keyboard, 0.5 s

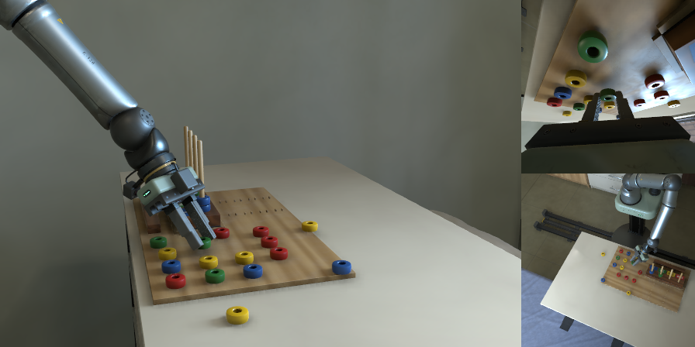R -106 335 905, 53 80 -29, 48 0 88, 28. Base. Camera 371, 0 24 97, 100 2 0

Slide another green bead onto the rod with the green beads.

> a28 r65 w71 q18 x28
